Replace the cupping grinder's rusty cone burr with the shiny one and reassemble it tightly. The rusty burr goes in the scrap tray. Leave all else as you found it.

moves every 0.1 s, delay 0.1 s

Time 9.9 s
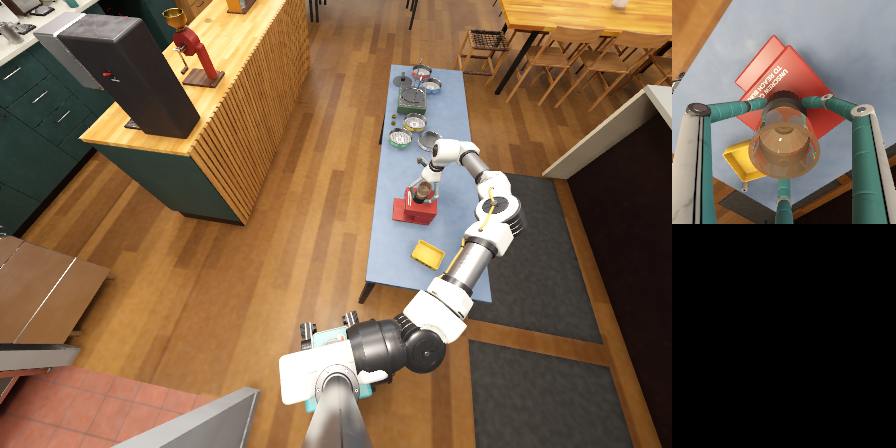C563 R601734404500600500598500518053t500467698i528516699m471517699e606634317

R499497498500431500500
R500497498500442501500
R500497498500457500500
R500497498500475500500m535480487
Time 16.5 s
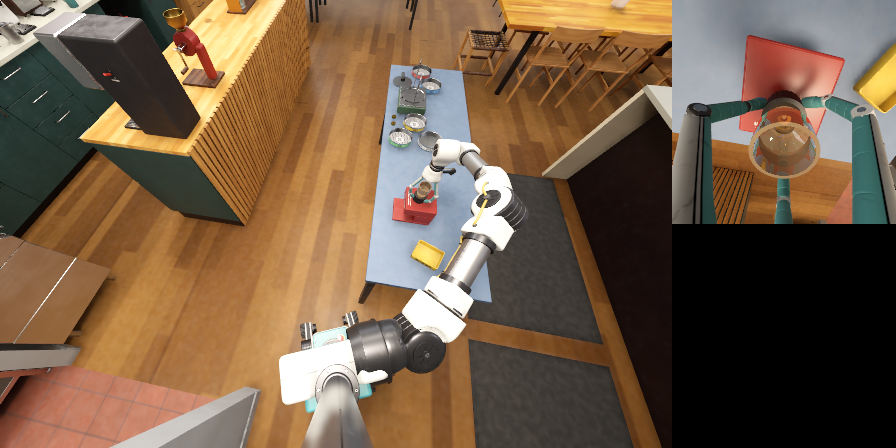C563 R601733404500600500463500407053t500468698i528517699m470516699e601628318

R499498497500429500500
R499498497500429500500
R499498497500429500500t500522494i470484490m532483489
R499498497500429500500e506514500
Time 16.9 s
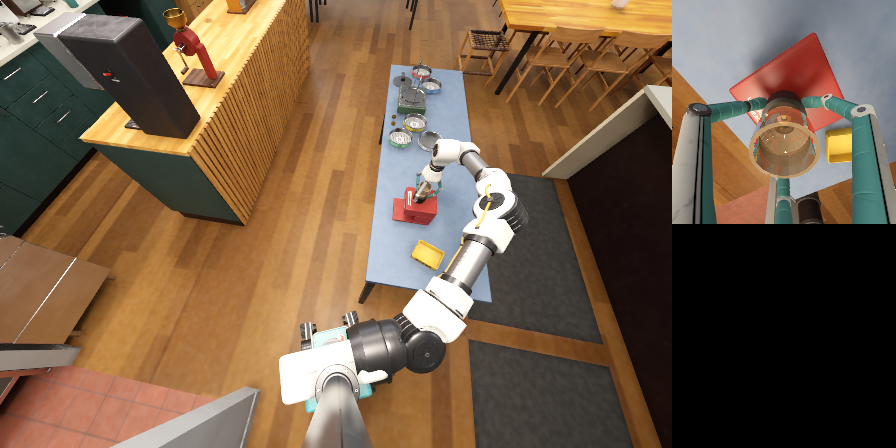C563 R601733404500600500541500409053t500468698i528517699m471516699e603631318

R499498497500429500500
R499498497500429500500t500524494i468483489m533483488
R499498497500429500500
R499498497500429500500
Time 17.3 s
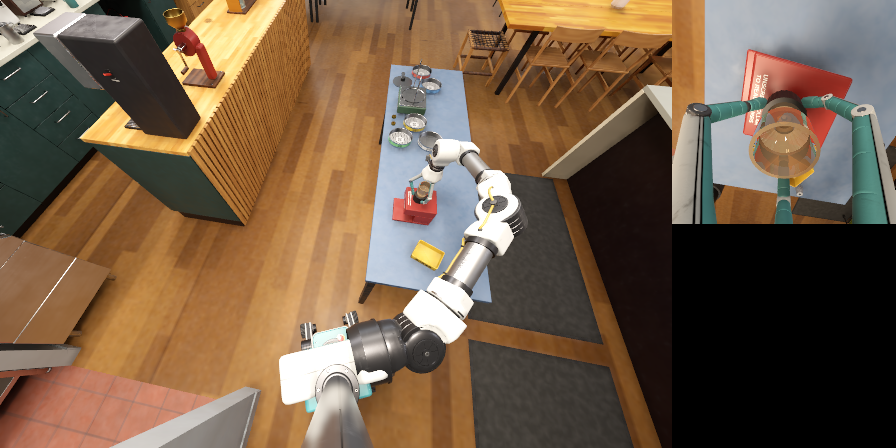C563 R601733404500600500594500466053t500468698i529517699m471516699e605633317

R500498498500428500500e499506503
R500498498499428500500
R500497498499431500500e495502504
R500498498500443500500
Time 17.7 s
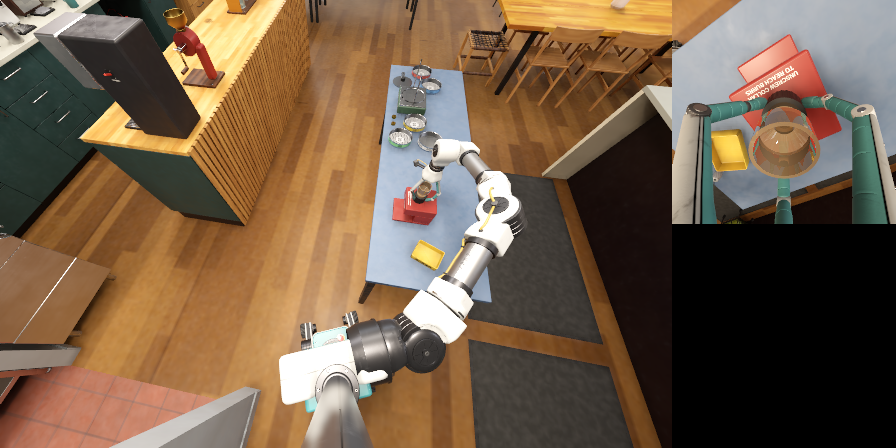C563 R601733404500600500590500544053t500468698i528517699m471516699e606634317

R500498498500458500500
R500498498500476500500
R500498498500488500500
hold
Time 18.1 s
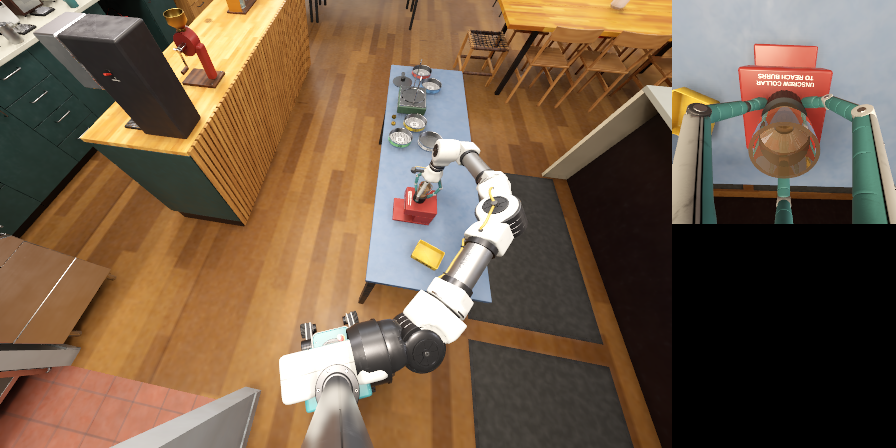C563 R601733404500600500560500580053t500468698i529517699m471516699e606634317

hold
hold
R500498498500502500500t500517496i475487493m525486493
R500498498500503500500t500506499i492496498m509495498
R500498498500505500500t500499500i501500500m499500500
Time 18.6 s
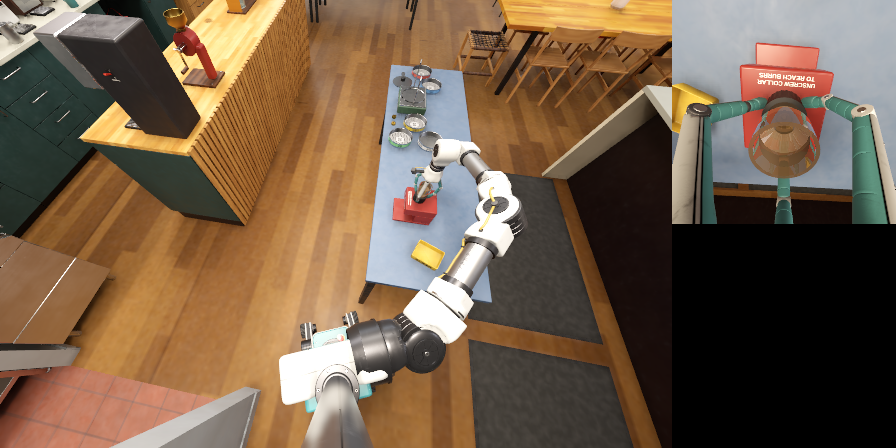C563 R601733404500600500559500581053t500467698i529517699m471516699e606634317

R499498498500509499500t500499500i501501500m499501500
R499498499500517499500t500499500i500501500m498501500
R499498499500528499500t500499500i500502500m498501500
R499498499500544500500t500495500i503504500m495502500
